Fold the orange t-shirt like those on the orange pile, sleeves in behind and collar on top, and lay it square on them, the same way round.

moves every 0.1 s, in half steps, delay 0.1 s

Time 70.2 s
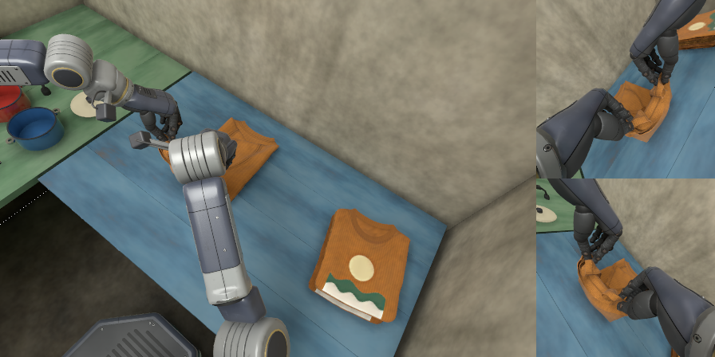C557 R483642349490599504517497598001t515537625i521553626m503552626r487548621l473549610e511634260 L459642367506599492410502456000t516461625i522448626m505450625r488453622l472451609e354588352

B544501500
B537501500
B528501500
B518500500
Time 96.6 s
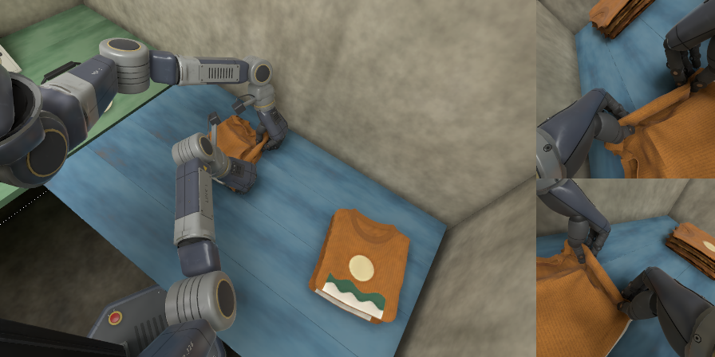C557 R500684367492595532599510495000t515537625i521551626m503551626r487548622l473549610e488637275 L517684396478597504418479553003t515467626i521449626m505449626r487452622l472451609e438611385

hold
R499500498499502498500i497478489 L497498500499500498500
R497492500498502497500 L496490501498500497500
R494484499496500495500 L496482501496500495500
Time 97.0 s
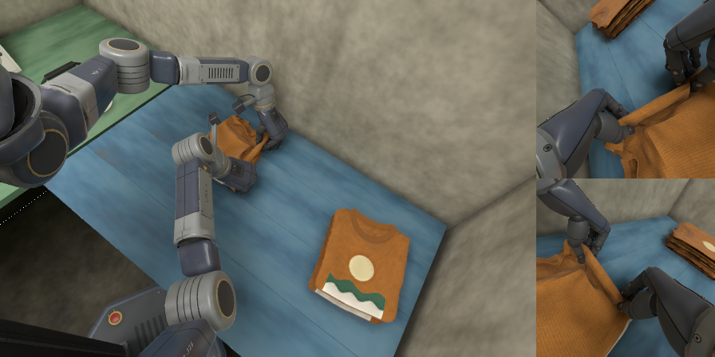C557 R500683367492595531599510494000t516537625i522552626m506552626r487548622l473549610e488637275 L517683396478598504418480553003t515467625i521449626m505449626r487452622l472451609e438611385

R494478499496500495500 L496478501496500495500
R496474501496500495500 L496474501496500495500e489486506
R496472501496500495500 L496472501496498495500
R496472501498500494500 L496470501495500494500
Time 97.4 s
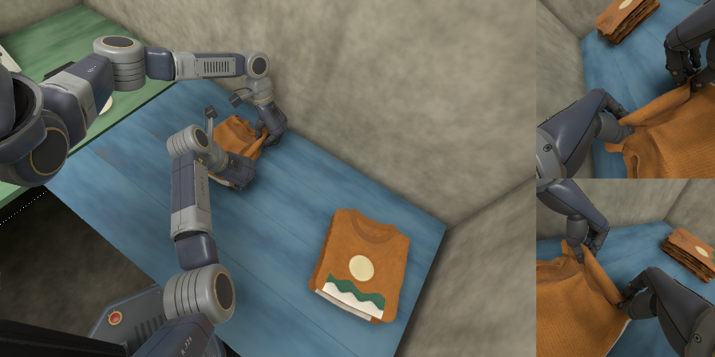C557 R499679367495596529600507493000t516538625i522552626m506552627r487548622l473549610e487635277 L516679396482598501417484554003t515467625i521449626m505449626r487452622l472451609e435610386

R496472501498500494500 L494472499495500494500
R496474501496500495500 L496474501496500495500
R496474501496500495500 L496476501496500495500
R496478498496500495500 L497478500496500495500
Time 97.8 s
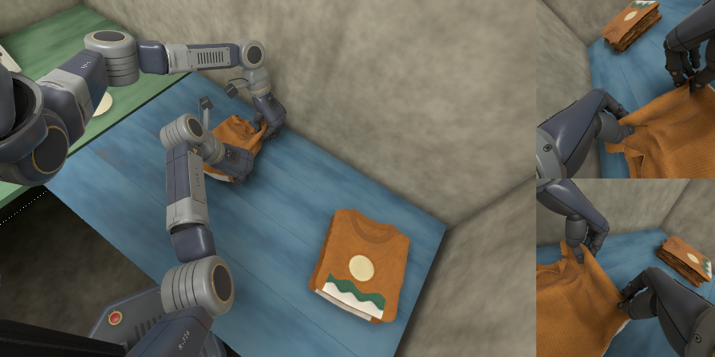C557 R498673368499596526600502493000t516538625i522552626m506552627r487548622l473549610e486632280 L515673397486599498416489554003t515467625i521449626m505449626r487452622l472451609e432609387

R496484498 L497482500496500495500
R499492498499500498500 L497490500
L499496498
R500500497
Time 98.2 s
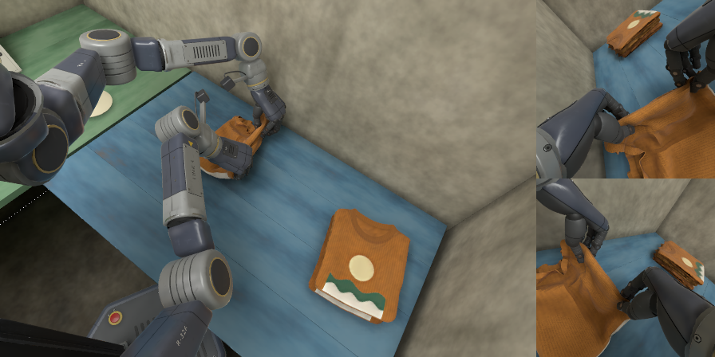C557 R498669368502597524600500493000t516538625i522552626m506552627r487548622l473549610e485630281 L515669397489599495416493554003t515467625i521449626m505449626r487452622l472451609e430608387

hold
hold
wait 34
R496492498499500498500 L496490501499500498500
R493482501 L491482502498500497500
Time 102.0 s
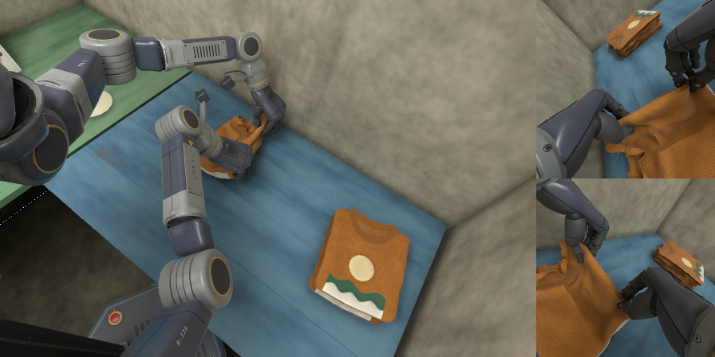C557 R498669368502597524600500493000t516538625i522552626m506552627r487548622l473549610e486630281 L515669397489599495416493554003t515467625i521449626m505449626r487452622l472451609e430608387

R491476505498498497500 L490476503498500494500
R491472505496500495500 L491472505497500492500e485490504
R490470503496500495500 L492470503494500492500
R491468502498500494500 L492468503494500492500
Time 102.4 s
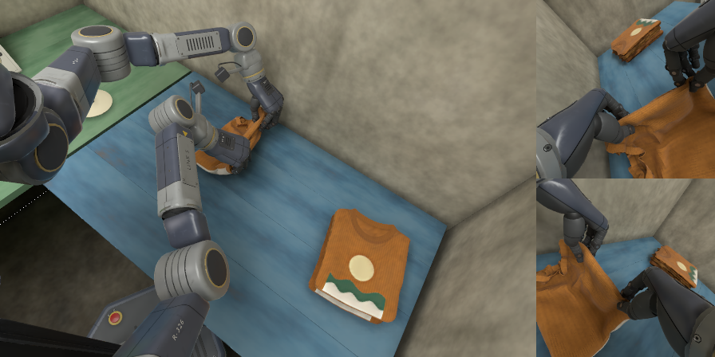C557 R496663369504597522600497493000t516538625i522552626m506552627r487548622l473549610e484627284 L513663399494600493416499554003t515467625i521449626m505448626r487452622l472451609e427607388

R494466499498500494500 L494466502494500492500
R496462501496500495500 L494464499495500494500
R497462500496500495500 L496460498494500492500
R499460498495500494500 L497458500494500492500
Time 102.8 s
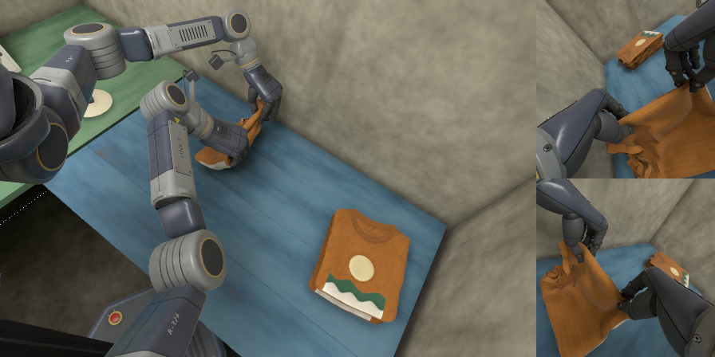C557 R495656370508598520600493494000t516538625i522552626m506552627r487548622l473549610e483623286 L512656399499599488416505554003t515467625i521448626m505448626r487452622l472451609e425606388

R500456497495500494500 L500456497494500492500e491486502
R502454496495500494500 L504454495494500492500e495482504
R504458492495500494500 L505458494494500492500
R505462491495500491500 L508462491494498492500
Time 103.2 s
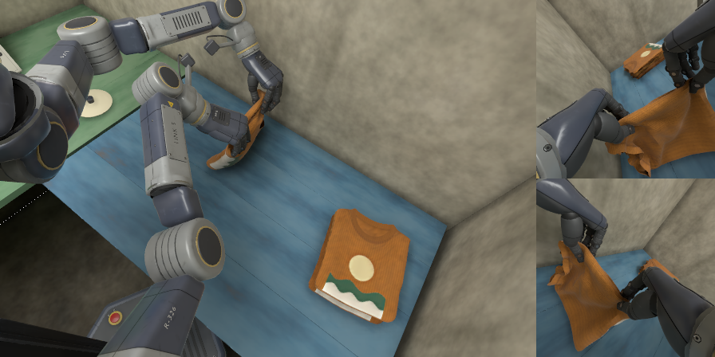C557 R496646370513598516599488494000t516538625i522552626m506552627r487548622l473549610e482617289 L513645399505598483417514554003t515467625i521448626m505448626r487452622l472451609e423603389

R513466487497498492500 L513468485494498492500
R518470481495498494500e523494497 L518472481495498494500i498523489
R528476474495498494500 L528474474495498494500
R534478469495498494500 L534476469495498494500
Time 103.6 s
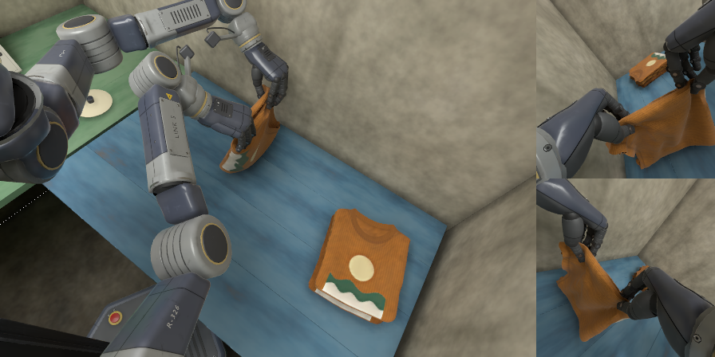C557 R499639367517598513598483495000t516538625i522552626m506552627r487548622l473549610e484615289 L516639396510597480417520552003t515466625i521448626m505448627r487452622l472451609e423603389

R537482466495498494500 L537480466495498494500
R537482466495496494500 L539482465495496494500e516498501
R537484466496496495500 L537486466497496492500e517496502
R535488467496498495500 L535488467498498494500
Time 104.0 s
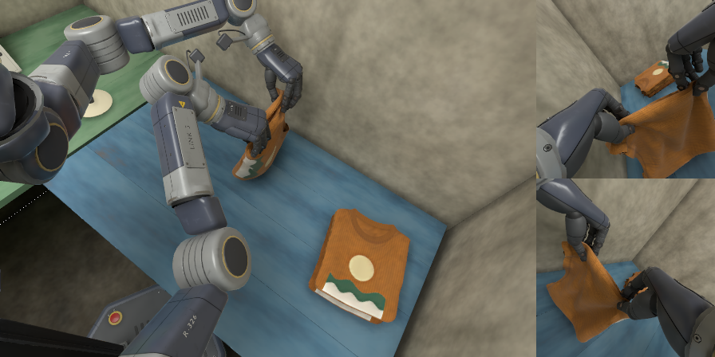C557 R508634360522597509598478499000t516538625i522552626m506552627r487548622l473549610e492618286 L525634389516596476417526549003t516466625i521448626m505448627r487452622l472451609e426603389

R534490469499498496500 L534488469498498497500
R532490470498498497500 L531488468498496497500
R532490470498498497500 L531490468499496496500
R529490469498496497500 L529492469
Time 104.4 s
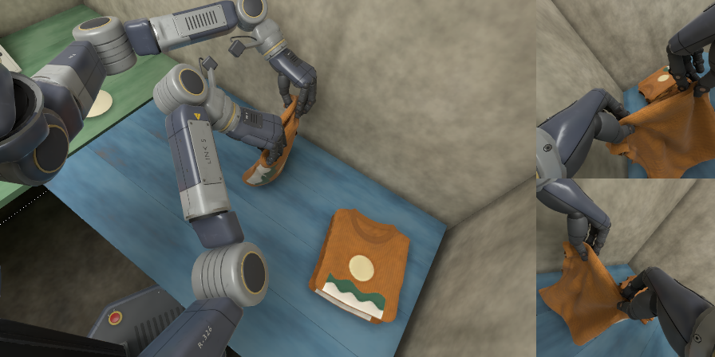C557 R515632354524597508597476501000t516538625i522552626m506552627r487548622l473549610e499621282 L532632383519595475417529547003t516466625i521448626m505448627r487452622l472451609e430603389

R529492469 L529492469498498497500e517494499
R531494471499498498500 L531490471498496497500
R529494472500498497500 L528492471
R526496472500498497500 L526494472500498497500
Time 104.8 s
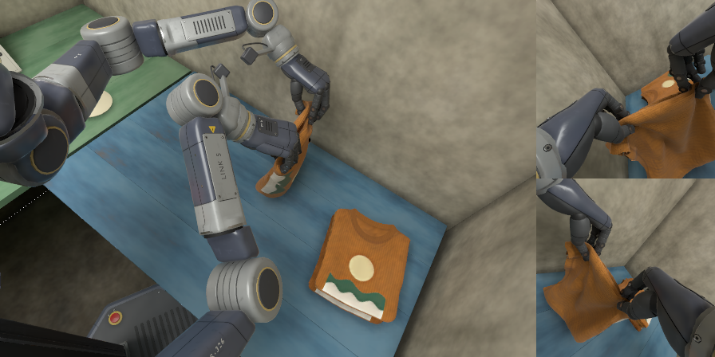C557 R523629347526596508596474503000t516538625i522552626m506552627r487548622l473549610e505623277 L540629376521594474416531545003t516466625i521448626m505448627r487452622l472451609e434602388

R525496473498498497500 L526496475499496496500
R523496474 L522498476
R523498477499498498500 L520498477499498498500
R521500478e522504480 L520498477499498498500
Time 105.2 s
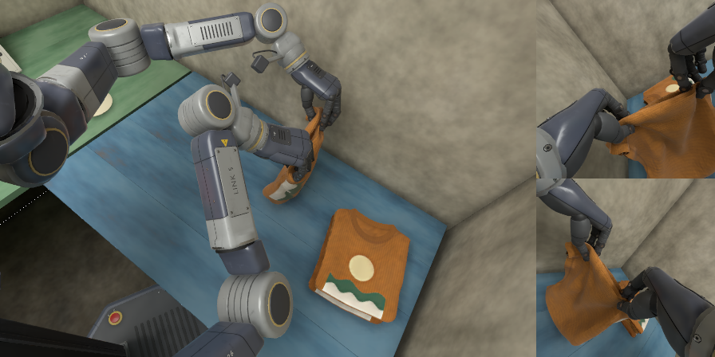C557 R528628342527596507596472505000t516538625i522552626m506552627r487548622l473549610e509626273 L545629371523594474416533543003t516466625i521448626m505448627r487452622l472451609e438602388

R517500479499498498500 L520498480
R516500482499498498500 L516500482499498498500
R509500488 L509500488
hold
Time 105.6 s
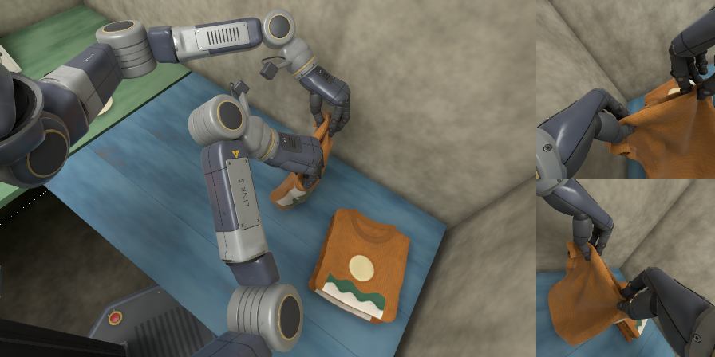C557 R533628338528596507596471507000t516538625i522552626m506552627r487548622l473549610e513627269 L550628367524593473416534542003t515466625i521448626m505448627r487452622l472451609e441603387

hold
hold
hold
hold
hold
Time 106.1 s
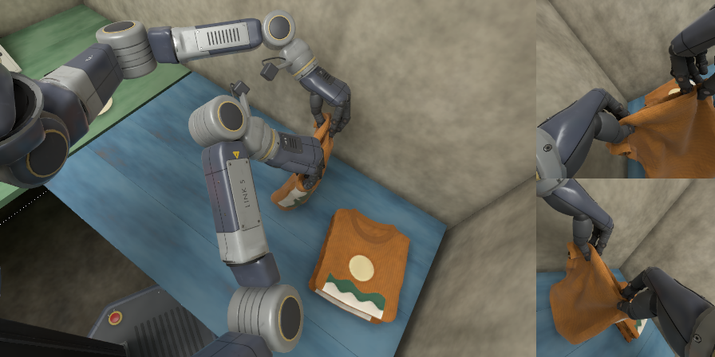C557 R533628338528596507596471507000t516538625i522552626m506552627r487548622l473549610e513627269 L550628367525593473416534542003t515466625i521448626m505448627r487452622l472451609e441603387

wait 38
R500502497
R502502496 L502500496e503494500 B499501500
R505500494 L505500494e506490501 B499503501
R507500489 L507500489 B498504501
R509502488 L511500489 B497506501
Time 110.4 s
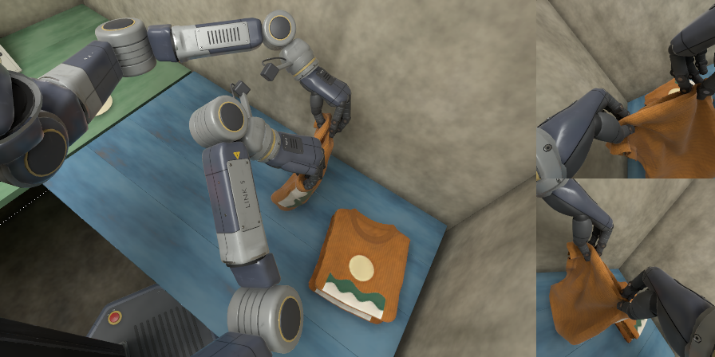C557 R533628338528596507596471507000t516538625i522552626m506552627r487548622l473549610e513627269 L550628367525593473416534542003t515466625i521448626m505448627r487452622l472451609e441602387

R512502486 L513500485500502500500 B496507501
R515500483 L515498483 B496508502
R519500482500502500500 L519500482 B495509503
R522500480 L521500478 B495511503
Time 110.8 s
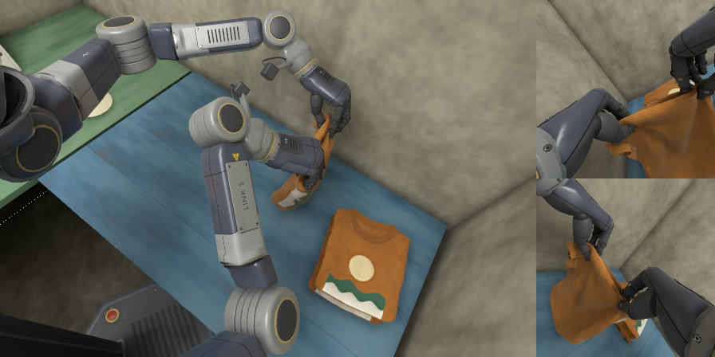C557 R533628338528596507596471507000t516538625i522552626m506552627r487548622l473549610e512628269 L550628367524593473416534542003t515466625i521448626m505448627r487452622l472451609e441601389

R521500478 L523500477 B494512502
R523500477502502499500 L524500476502502499500 B494513503
R524502476 L526500475 B493513503
R526502475 L528500474 B493513503
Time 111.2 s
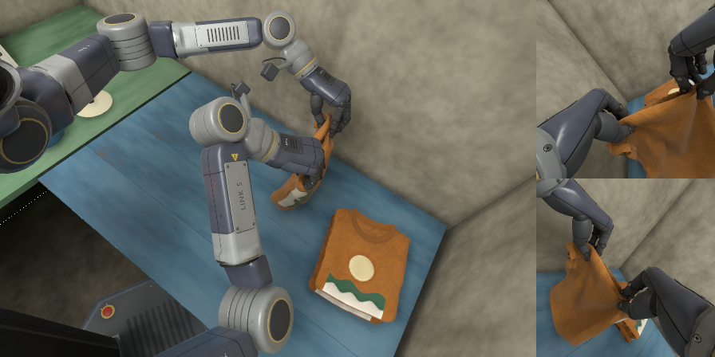C557 R533628338528596507596471506000t516538625i522552626m506552627r487548622l473549610e510630269 L550628367524593474416534542003t516466625i521448626m505448627r487452622l472451609e441601391

R528500474 L529500472e528490491 B493514503
R526500472500502500500 L529500472500502500500 B493515504
R528502474 L529500475 B493515504
R528500474 L529500475 B493514503
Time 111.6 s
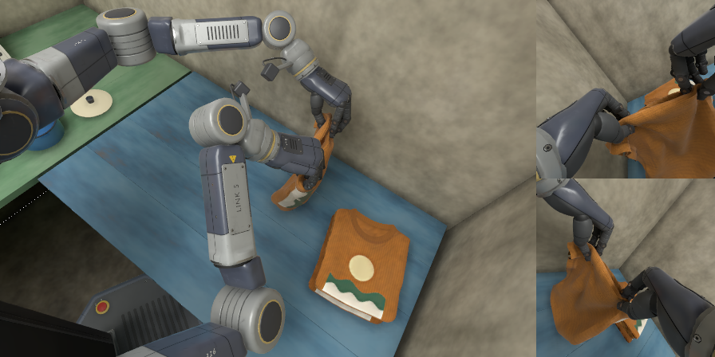C557 R533628338528596507596471506000t516538625i522552626m506552627r487548622l473549610e506632270 L550628367524593473416534542003t515466625i521448626m505448627r487452622l472451609e440600393

R528500474500502500500 L529500472 B493514503
R528502474 L528500471 B493514503
R524500476e513500477 L526500475500502500500 B493513503
R521500478 L523502477 B494512503
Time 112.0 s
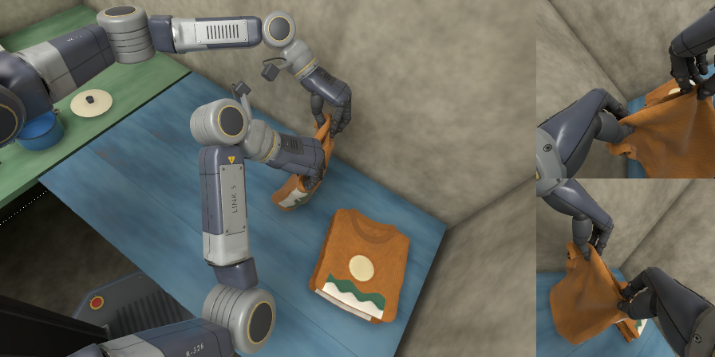C557 R533628338528596507596472506000t516538625i522552626m506552627r487548622l473549610e503633270 L550628367524593474416534542003t515466625i521448626m505448627r487452622l472451609e440599394

R523500477 L523502477 B494512503
R521502478500502500500 L521500478 B494511503
R516502482 L519500482 B495510502
R513500485 L516500485500502497500e517494489 B496508502
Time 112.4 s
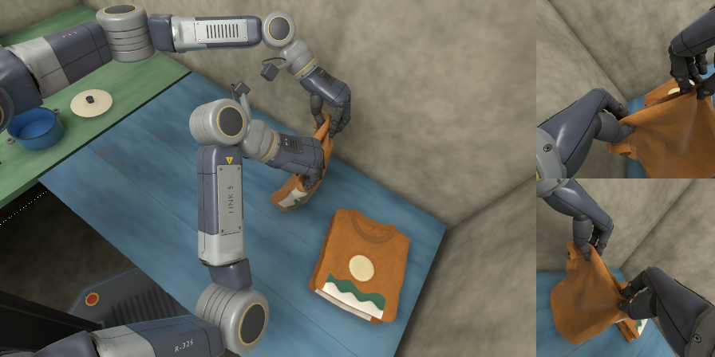C557 R533628338528596507596472507000t516538625i522552626m506552627r487548622l473549610e500634270 L550628367524593473416534542003t515466625i521448626m505448627r487452622l472451609e440599394

R515500486 L513500485 B497507502
R511500489 L511500489500500500500 B497506501
R508502491 L507500489 B498505501
R504502495 L502500493 B498503501
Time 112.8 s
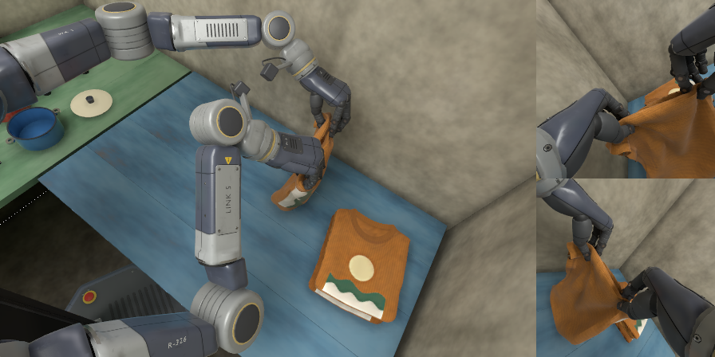C557 R533628338528596507596472507000t516538625i522552626m506552627r487548622l473549610e498634270 L550628367525593473416534542003t515466625i521448626m505448627r487452622l472451609e440598395

L500500497
R499500496
hold
hold
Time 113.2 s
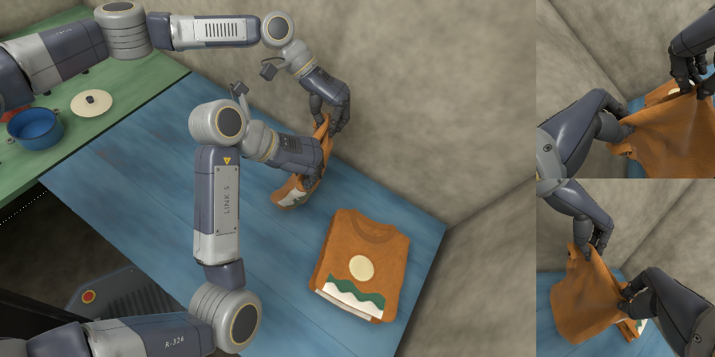C557 R532628338528596507596471507000t516538625i522552626m506552627r487548622l473549610e497635270 L549628367525593473416534542003t515466625i521448626m505448627r487452622l472451609e439598395

hold
hold
hold
hold
hold
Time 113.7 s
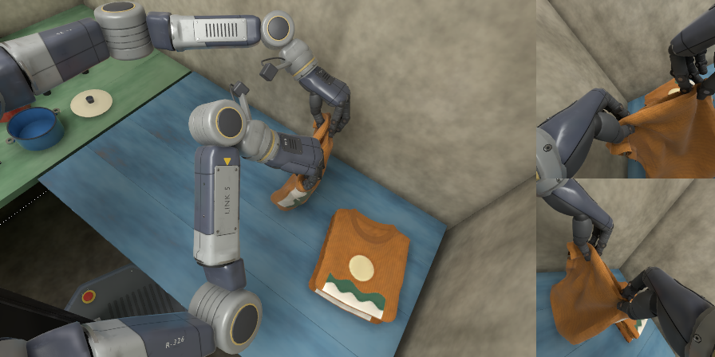C557 R532628338528596507596471507000t516538625i522552626m506552627r487548622l473549610e497635270 L549628367525593473416534542003t515466625i521448626m505448627r487452622l472451609e439598395

hold
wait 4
R490500503 L490500503
R480502510500502500500 L482500509500502500500
R474502515 L475502514
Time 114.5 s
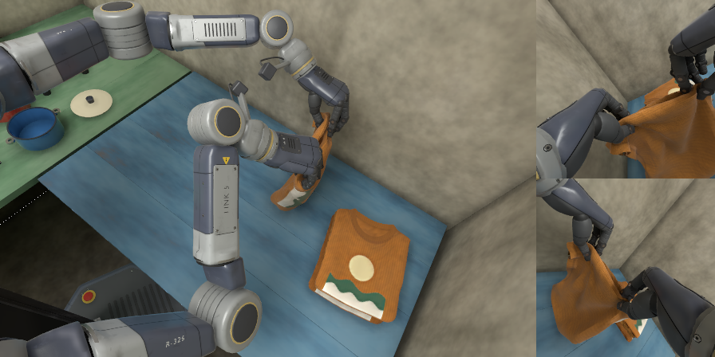C557 R531628339528596507596472507000t516538625i522552626m506552627r487548622l473549610e497635271 L548628368525593473416534542003t515466625i521448626m505448627r487452622l472451609e439598395

R474502515500502500500 L474502515500502500500
R472502516501504502500 L472502516500502500500
R471502518 L471502515500504500500
R468504517500502500500 L469504516500504500500
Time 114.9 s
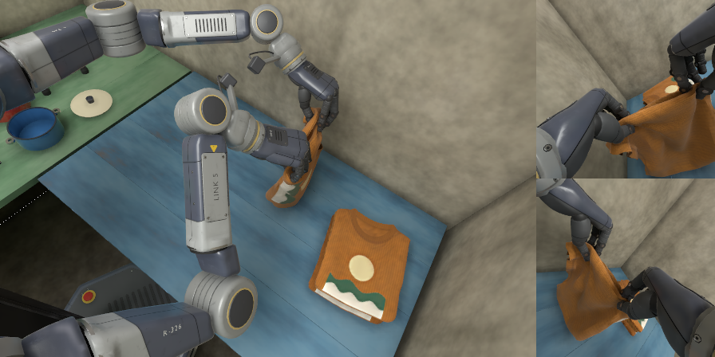C557 R526629342528596507596472505000t516538625i522552626m506552627r487548622l473549610e495634275 L544628371524593473416534543003t516466625i521448626m505448627r487452622l472451609e434599398

R466504519500504500500 L471504518500504500500
R466504519 L469504519500504500500e479504512
R466506521501502502500 L466506519500504500500e473500514
R466508521500504500500e475502527 L466510519
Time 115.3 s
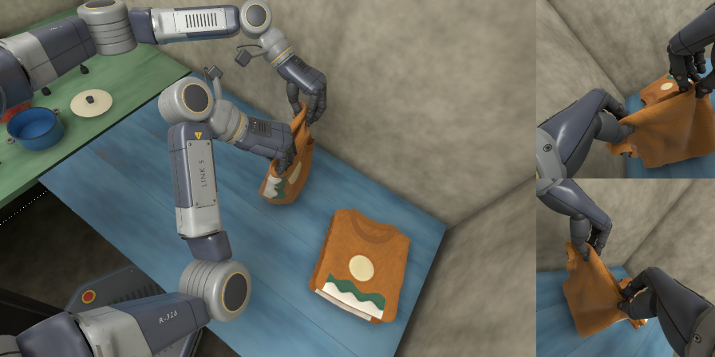C557 R520629346528596506596472502000t516538625i522552626m506552627r487548622l473549610e493633280 L537629375523593472418534546003t516466625i521448626m505448627r487452622l472451609e429601401

R463510521e461512531 L466512519499504498500
R462516522499502498500e455516527 L466518521
R463520521499502498500e462512522 L466522521497502500500
R463524521499504498500e469508519 L466526519499504498500
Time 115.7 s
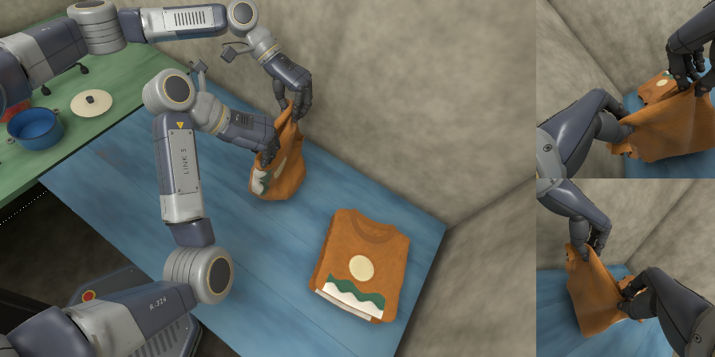C557 R511632352528596505596472500000t516538625i522552626m506552627r487548622l473549610e485635286 L529633380523593471419535547003t516466625i521448626m505448627r487452622l472451609e422603403

R464528523e472506516 L466530519499504498500
R464532523499502498500e475504514 L468530520499504498500
R463534521500504497500 L468532520499504498500
R463534521500504497500 L466534519498502497500
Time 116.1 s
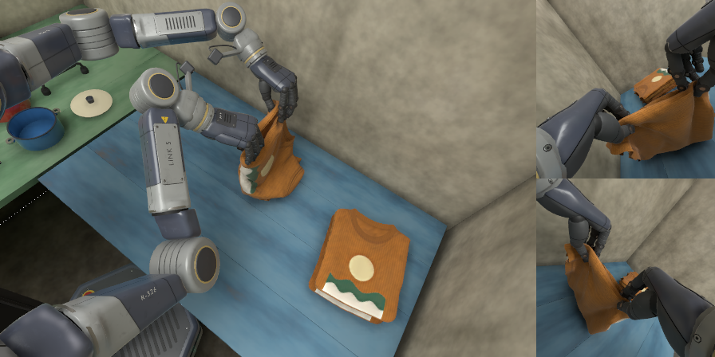C557 R504637357529596504596471498000t516538625i522552626m506552627r487548622l473549610e479636290 L523638385524592470421536549003t516466625i521448626m505448627r487452622l472451609e416608404

R466532521499502498500 L466534519
R466532521498500497500 L468534517498500497500
R466532519496500495500 L469534519498500497500
R468534517 L469534519498500497500
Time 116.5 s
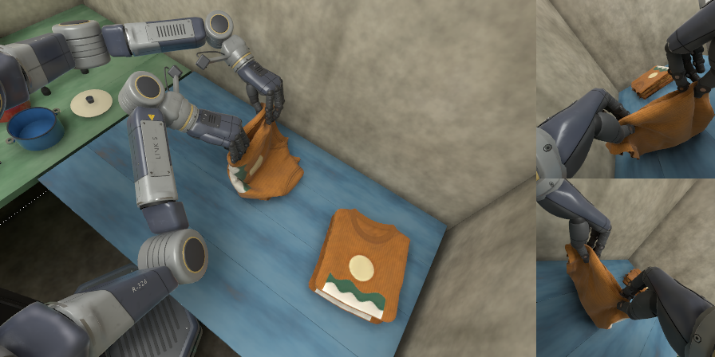C557 R496645363532595502595468497000t516538625i522552626m506552627r487548622l473549610e474636293 L515646390526591468422540549003t516466625i521448626m505448627r487452622l472451609e410614404

R468536520498500497500 L471534518498500497500
R469538519498500497500 L472536516496500495500
R471536518498500497500 L472536516496500495500e479520493
R471536515498500497500 L474536515498500497500
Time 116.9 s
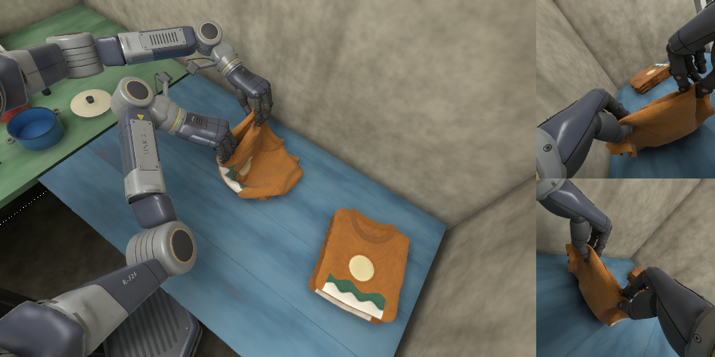C557 R489653367534594499594466498000t516538625i522552626m506552627r487548622l473549610e468636296 L509654394529589465424543548003t516466625i521448626m505448627r487452622l472451609e405621402

R472536516499498496500 L474536515498500497500
R474538515496498495500 L477536513498502497500
R475536514496500495500 L480536513498500497500
R478534514498500497500 L480534513499500496500
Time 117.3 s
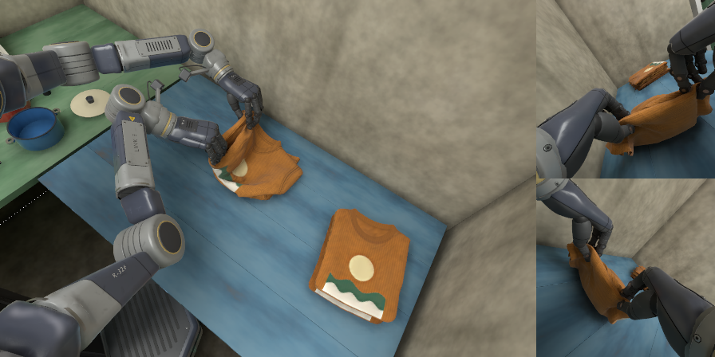C557 R484661371538593497593462499000t516538625i522552626m506552627r487548622l473549610e463636298 L504662397531588463425546547003t516466625i521448626m505448627r487452622l472451609e401625400

R480534513498500497500 L479534512499500496500
R481534512496500495500 L480532510498500497500
R481532512 L483532511498500497500
R483532511499500496500 L485530509498500497500e502506496
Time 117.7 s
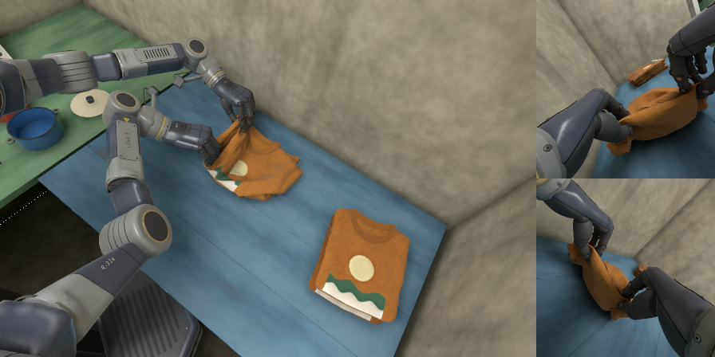C557 R480668374541591494591459500000t516538625i522552626m506552627r487548622l473549610e457634301 L500669401534586462426549546003t516466625i521448626m505448627r487452622l472451609e400629398

R485530509499500496500 L488528507498500497500e502504496
R486528508498500497500 L488526507498500497500
R488526507498498497500 L488526507
R488524507 L489524506499500498500
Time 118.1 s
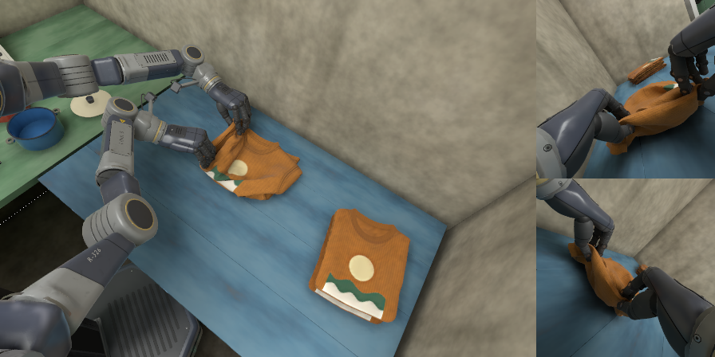C557 R476675377543590493590457500000t516538625i522552626m506552627r487548622l473549610e450631304 L497675403536585460427552545003t516466625i521448626m505448627r487452622l472451609e400631396

R489522506499500498500 L491520505
R494512502 L494512502499500498500
hold
L500500497
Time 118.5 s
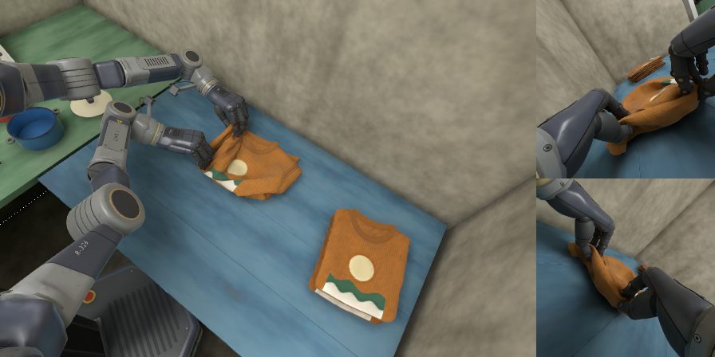C557 R475678378544589492590456501000t516538625i522552626m506552627r487548622l473549610e445627307 L495678404536584459428553545003t516466625i521448626m505448627r487452622l472451609e401632395

hold
hold
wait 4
Lt504461481
Rt503530486i497483493m498492495r500503500l498504500 L499500498503500500500t503468486i498517493m499508495r500497500l499496501
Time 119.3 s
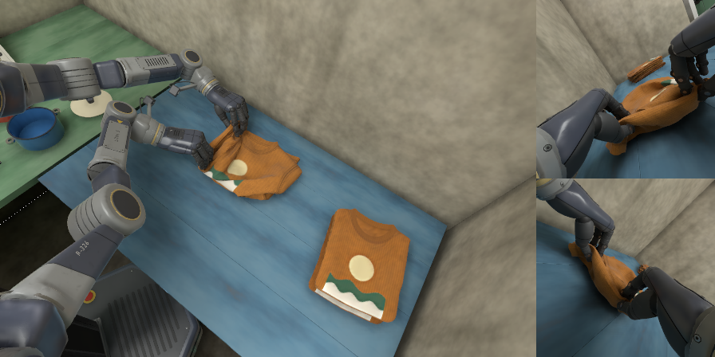C557 R475678378544589492590456501000t516538625i522552626m506552627r487548622l473549610e445627307 L496678404536584459428553545003t516466625i521448626m505448627r487452622l472451609e401632395

R498500497501500502500t500508496i499501499m498506499r499513501l497514501 Lt501489495i499500498m499494498r500487501l498486502
R498500497502500503500t499487499i498517500m498522501r500522500l498522501 L499500498501500502500t499510499i500483500m499479501r499475501l499479501
R499502498t499480500i498520500m500519500r500523500l500521500 L499500498t499516500i500480499m501484499r501482499l501479500
R499502498501500502500t500476500i498521498m500513498r501515499l501512499 L499500498501500502500t499520500i500480498m501485498r501491498l502488499
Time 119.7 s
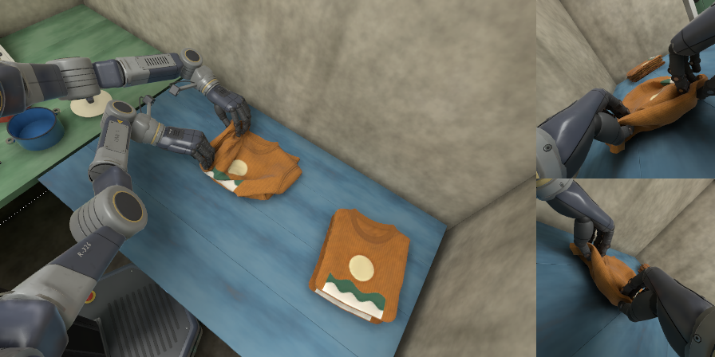C557 R475678378543590493590457501013t515535624i522560626m504565627r487563622l470565611e446628306 L496678404536585460428552545015t515467624i521439626m504435627r486434624l471435611e401632395

Rt500488500i499511499m500506498r501508499l502508499 L496500498501500502500t500511500i500490499m500493498r501494498l502493499
R500500497502500503500t500497500i499504499 L496500498501500502500t500503500i500497500m500496500l501496499
R499500498 L499500498501500502500
Ri500499500 L500500497501500502500i500501500
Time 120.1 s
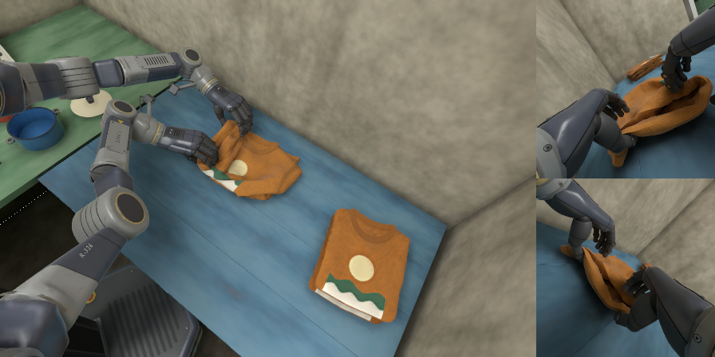C557 R475678378541591494591459500042t515518624i521575625m504574625r488575621l472576610e447628306 L495678404535585461427551546042t515482624i521424625m504425625r487426621l473424610e400632396

R497500500503500500500 L499500498501500502500m500501500
R499500498504500502500 L497500500501500502500
L499498498501500502500
R499500498502500503500 L498500497502500503500
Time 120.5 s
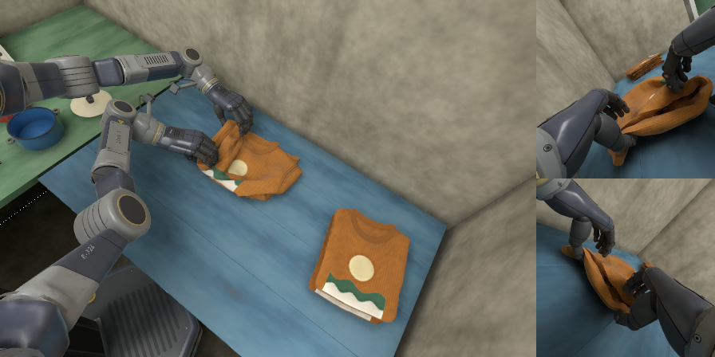C557 R474678378540591495592460500041t515519624i521574625m504575625r488575621l472576610e447629305 L495678405534586462426549546041t515481625i521425625m504426626r487425621l473423609e400631396

R494500499502500503500 L494500499502500503500
R494500499504500505500 L491500505504500505500
R492500503505500506500 L489500506505500504500
R492502503506500508500 L489500506506500505500
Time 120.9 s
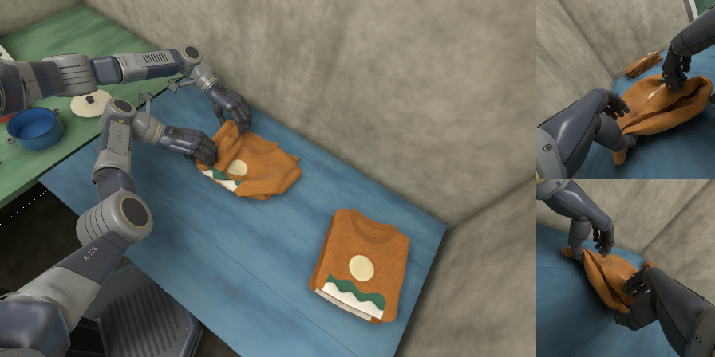C557 R473678379538592497593462499041t515519624i521574625m504575625r488575621l472576610e448630305 L494678405531587463425547547041t515481625i521425625m504426626r487425621l473423609e400631396

R490502503506500508500 L488500507506500508500
R490502503506500508500 L485500509506500508500
R488500504507500509500 L483500508506500508500
R488500504507500509500 L483500508506500508500e489484511
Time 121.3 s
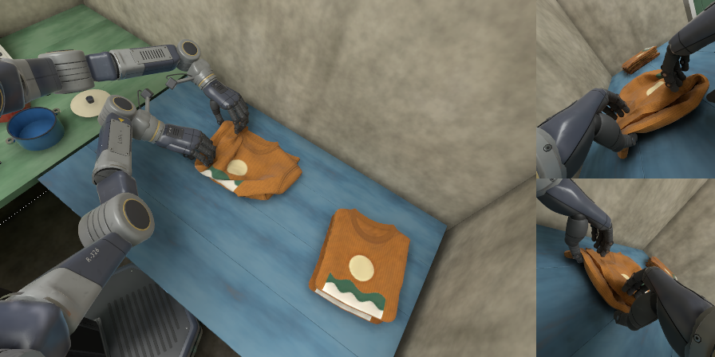C557 R471678380531595502595469497041t515519624i521574625m504575625r488575621l472576610e449630305 L491678408526591468423540549041t515481625i521425625m504426626r487425621l473423609e398629398

R488500504507500509500 L483500511506500508500
R485500504509500511500 L481498512507500509500
R484500505509500511500 L479498512507500509500
R482500506509500511500 L478498514507500509500
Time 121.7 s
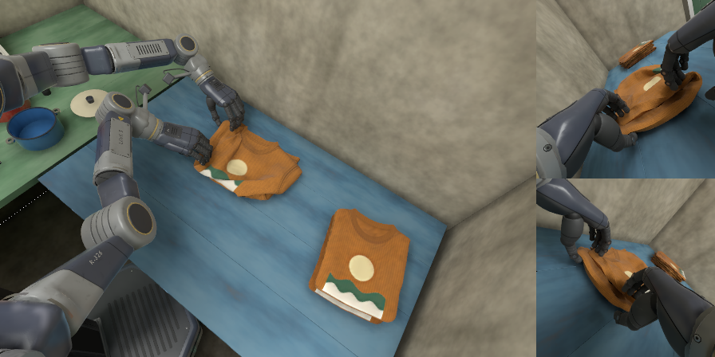C557 R468678382524597508597477495041t515519624i521574625m504575625r488575621l472576610e450632304 L487678411520594472420532551041t515481625i521425625m504426626r487425621l473423609e395626400

R479500509509500511500 L477498513507500509500
R476500508509500511500 L477498513507500509500
R478496507509500511500 L480496510507500509500
R481496505509500511500 L483496508509500511500
